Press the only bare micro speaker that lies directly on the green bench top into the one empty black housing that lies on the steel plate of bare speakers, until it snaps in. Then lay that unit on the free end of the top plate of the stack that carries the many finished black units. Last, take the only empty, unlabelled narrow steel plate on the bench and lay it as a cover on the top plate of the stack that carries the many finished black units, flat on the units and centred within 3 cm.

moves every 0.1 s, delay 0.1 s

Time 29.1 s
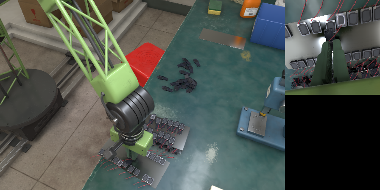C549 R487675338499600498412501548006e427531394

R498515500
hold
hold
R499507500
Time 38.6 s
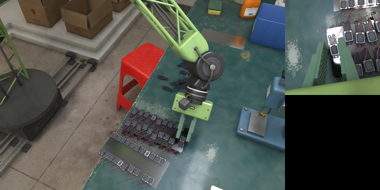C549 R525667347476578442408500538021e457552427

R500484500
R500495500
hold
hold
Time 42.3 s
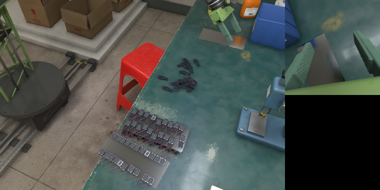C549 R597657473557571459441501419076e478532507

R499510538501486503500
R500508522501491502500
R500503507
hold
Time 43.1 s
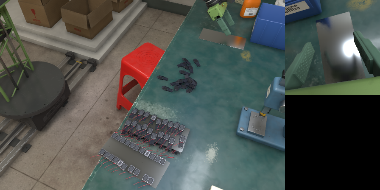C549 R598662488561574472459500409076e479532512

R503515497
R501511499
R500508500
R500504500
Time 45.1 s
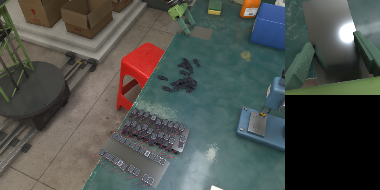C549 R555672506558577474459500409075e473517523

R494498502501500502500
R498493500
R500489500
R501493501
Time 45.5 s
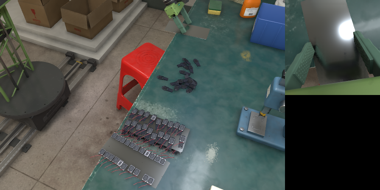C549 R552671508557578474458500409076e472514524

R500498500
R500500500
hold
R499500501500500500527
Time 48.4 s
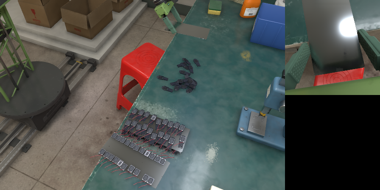C549 R540673513558578477464500407092e471513527

R500492500
R501486499
R502481499
R508479496
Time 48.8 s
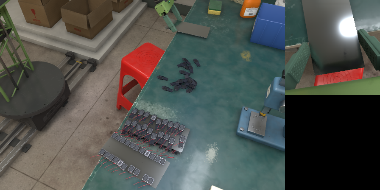C549 R541670512557579478464500407092e469510526

R519482491500501500500
R526489488500503500500
R529493487500503499500
R528495488500502499500
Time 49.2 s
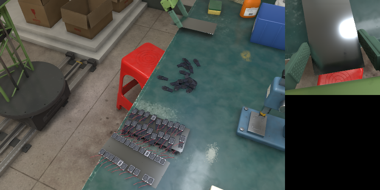C549 R548663509556579477462500408092e467506524

R526497489500502499500
R518498492
R508498496
hold
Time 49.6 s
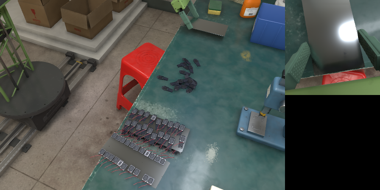C549 R558662504556579475459500409092e469509521

hold
hold
B499498500
B499493499
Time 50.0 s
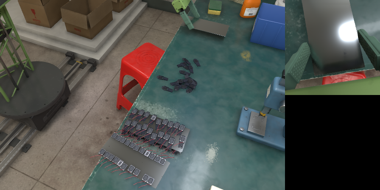C549 R559661504556579475459500409092e469509521

B498486499
B496479499
B495472498
B494465497
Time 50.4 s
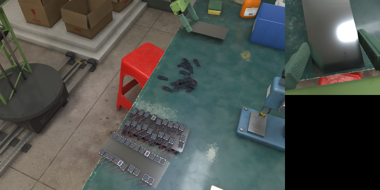C549 R556661498556579475459500409092e467509516

B493459497
B492454497
B492450497
B492445497
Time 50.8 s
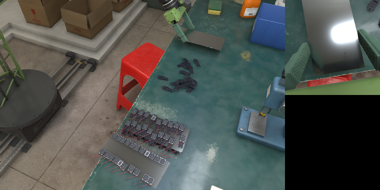C549 R547661477556579474458500409092e459509498

B491441496
B490438496
B490436496
B490435496
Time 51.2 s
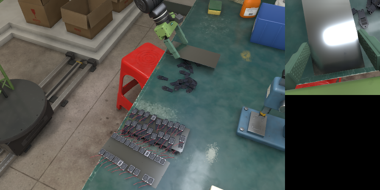C549 R536661449556579474457501410092e448509472

B490434495
B491434495
B491435496
B491438496
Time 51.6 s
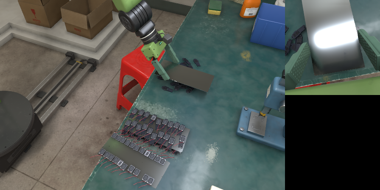C549 R523661418555579473456501410092e435509442

B492440496
B493443496
B494447497
B494451497
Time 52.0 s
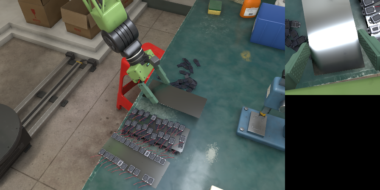C549 R511661391555579472454501411092e424509415

B494456497
B495462497
B497469498
B498476499
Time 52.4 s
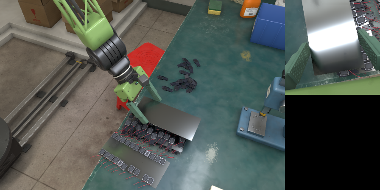C549 R503661371555579472454501411092e415509396

B498483499
B498489499
hold
hold
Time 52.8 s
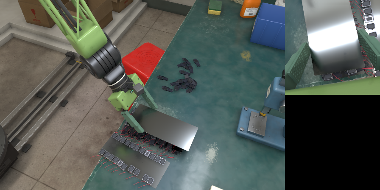C549 R500661365555579472453501411092e412509388

hold
hold
hold
hold
R494504505500498501500
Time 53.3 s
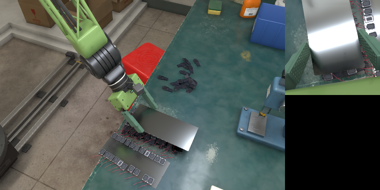C549 R500661365555579472453500411092e412509388

R488508510500496502500
R490510509500497501500
R494511505
R498509502500499500500
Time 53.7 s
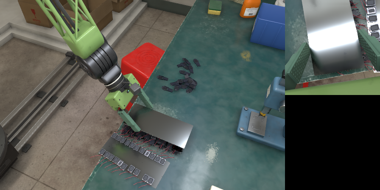C549 R497664368554580474457500410092e412510388

R499506501
R500504500
R500503500
hold
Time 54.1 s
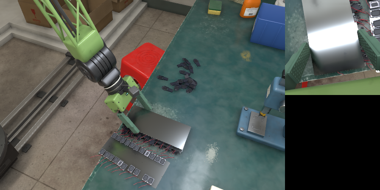C549 R496667368554580474458500409092e413512388

hold
hold
hold
hold
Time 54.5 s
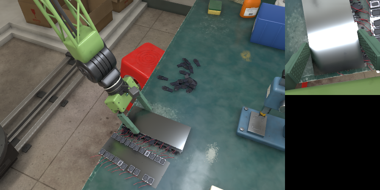C549 R496668368554580474458500409092e413512388

hold
R501499501
hold
hold
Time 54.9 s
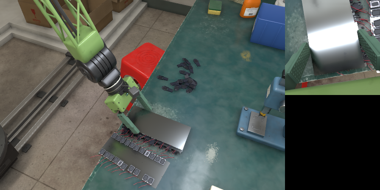C549 R496668368554580474458500409092e413512389

hold
R500500500500500500510
R500500500500500500508
hold
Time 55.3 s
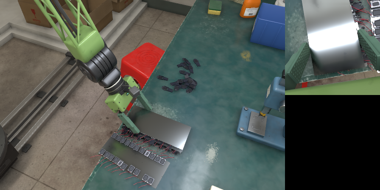C549 R496668369554580474458500409094e413512389

hold
R500499500
R500493500
R499488501
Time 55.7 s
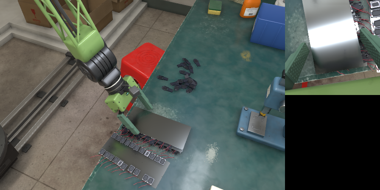C549 R496667369554580474458500409100e413512389

R495482502
R490476504
R484470507
R480468510
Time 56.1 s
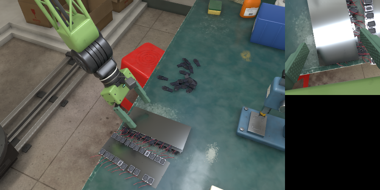C549 R494660369554580474458500409100e409505390

R479468510
R483473508
R491486504
hold
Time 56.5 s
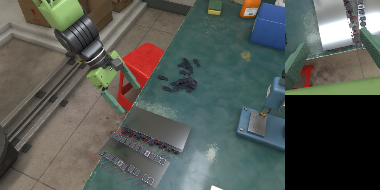C549 R485645374555580474458500409100e401492393

hold
hold
hold
hold
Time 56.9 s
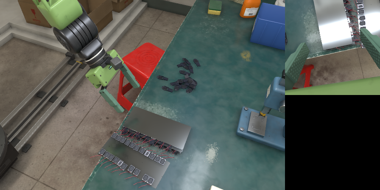C549 R485645374554580474458500409100e400491393

hold
hold
hold
hold
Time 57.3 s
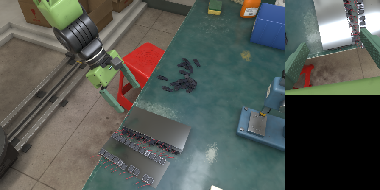C549 R485645374554580474458500409100e400491393

hold
hold
hold
hold
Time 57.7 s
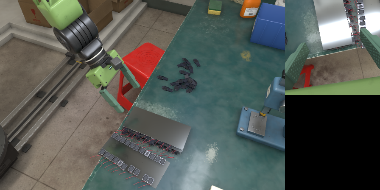C549 R485645374554580474458500409100e400491393

done
